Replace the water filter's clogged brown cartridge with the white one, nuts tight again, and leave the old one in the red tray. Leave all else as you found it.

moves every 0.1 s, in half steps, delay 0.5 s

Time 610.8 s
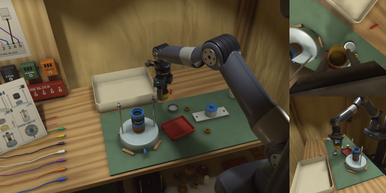C540 R511704496500600499541500591057e555607433

hold
hold
hold
R502516499
R502532499
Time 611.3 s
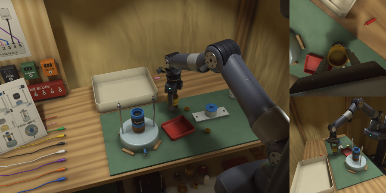C540 R523718504500600499541500591057e559616441

R502532499
R501520497
R501514497
R502512499
R502508499
hold
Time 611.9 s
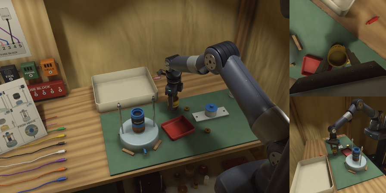C540 R523722505500600499541500591057e559619442

hold
R502498499501500502518
hold
R501498497500500500500
hold
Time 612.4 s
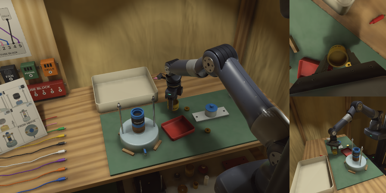C540 R523728505500600500541500591057e558622443

hold
hold
hold
hold
R502476499
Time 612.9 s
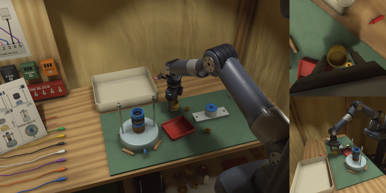C540 R523727505500600500541500591075e558621443

R499450498
R493426492
R482412483
R467410475
R455418466
R444432457
R436444452
R430454447
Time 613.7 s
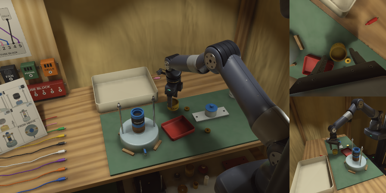C540 R522718504500600500541500591075e559616441

R426460442
R429466439
R432468434
R438474428
R445480421
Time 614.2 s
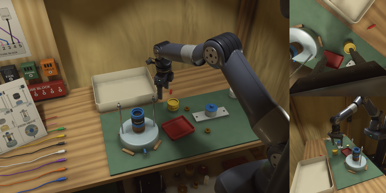C540 R509698494500600500541500591075e555605431

R457490413
R469502411
R482518432
R491530459
R496534482
